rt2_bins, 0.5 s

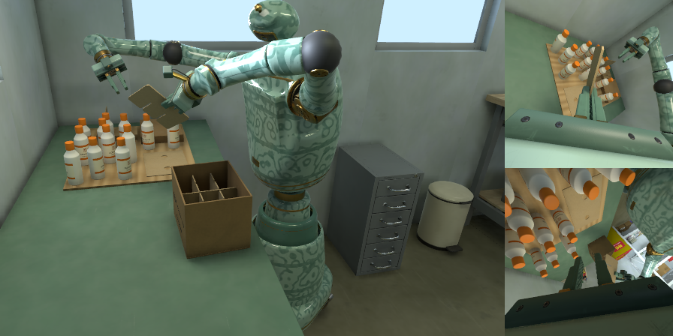R 569 -303 263, -26 72 -64, -92 0 38, 22. L 486 72 303, 40 -77 -50, -56 -64 53, 2. Base. Camera 719 1154 617, -39 -82 -43, -91 41 4

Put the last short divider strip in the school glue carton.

0 144 67 112 59 103 133 204 116 174 126 186 168 153 255 128 128 128
